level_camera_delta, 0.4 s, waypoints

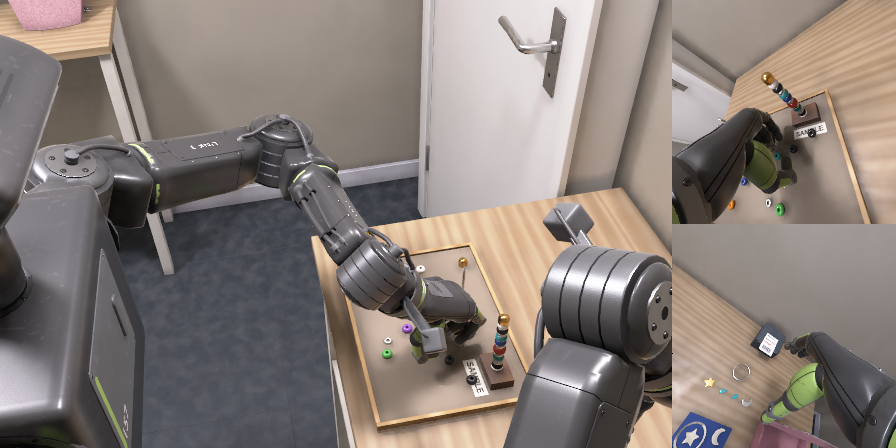R 249 548 337, 0 100 0, 99 0 17, 96, tips 15 -12 123, 21 106 124, 4 106 125, -13 107 122, -28 104 102. L 105 819 632, 0 100 0, -87 0 -49, 14, tips 17 -26 106, 17 -67 108, 6 -43 74, -10 -40 66, -22 -39 60. Base. Camera 853, -4 67 74, 100 5 0

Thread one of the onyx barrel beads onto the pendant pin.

R500500500 L506527499500499500501t500500500i500499500m500500501r500500500l500500501 B500500500
